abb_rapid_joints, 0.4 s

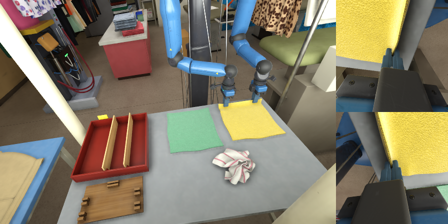R joints -50 -8 96 0 -88 -29, 277 20 28, 1 0 -100, 98 -18 1, 5. L joints -5 -20 106 0 -86 -95, 309 197 28, 1 0 -100, -98 18 -1, 4. Torso joints 796. Base. Camera 978 -448 708, -74 11 -66, 24 96 -12
T_ROB_R: MoveAbsJ [-50.4,-7.6,96.3,-0.4,-88.3,-29.2], vmax, fine, tool0;
T_ROB_R: g_MoveTo 4.9;
T_ROB_L: MoveAbsJ [-4.6,-19.7,106.4,0.0,-86.0,-95.5], vmax, fine, tool0;
T_ROB_L: g_MoveTo 4.4;
Set_torso [796.2];
Set_base [0.0,0.0,0.0];

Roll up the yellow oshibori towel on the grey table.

T_ROB_R: MoveAbsJ [-37.9,0.6,90.0,10.9,-100.2,-40.6], vmax, fine, tool0;
T_ROB_R: g_MoveTo 5.3;
T_ROB_L: MoveAbsJ [-6.1,-6.0,97.0,-1.1,-105.6,-94.1], vmax, fine, tool0;
T_ROB_L: g_MoveTo 20.0;
Set_base [0.0,0.1,0.0];
